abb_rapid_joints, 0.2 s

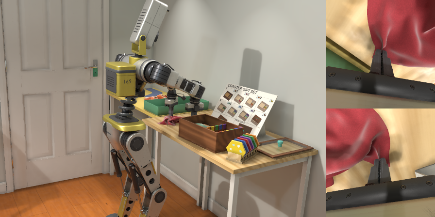R joints 67 -7 -85 50 68 -81 -20, 488 60 14, 0 0 -100, 97 -22 0, 2. L joints 70 50 -95 99 73 -72 -8, 422 232 13, -1 0 -100, -87 -50 0, 2. Torso joints 435. Base. Camera -922 -1793 686, 52 82 -25, 85 -53 4
T_ROB_R: MoveAbsJ [66.9,-6.6,-85.4,50.0,67.6,-80.9,-19.6], vmax, fine, tool0;
T_ROB_R: g_MoveTo 2.1;
T_ROB_L: MoveAbsJ [69.8,49.8,-95.2,99.2,73.5,-72.3,-7.5], vmax, fine, tool0;
T_ROB_L: g_MoveTo 2.2;
Set_torso [435.4];
Set_base [0.0,0.0,0.0];

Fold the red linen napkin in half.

T_ROB_R: MoveAbsJ [67.8,-5.1,-84.8,53.6,67.8,-82.9,-18.0], vmax, fine, tool0;
T_ROB_R: g_MoveTo 4.0;
T_ROB_L: MoveAbsJ [71.3,50.3,-94.7,100.7,74.4,-74.5,-8.0], vmax, fine, tool0;
T_ROB_L: g_MoveTo 4.6;
Set_base [0.1,0.0,0.0];
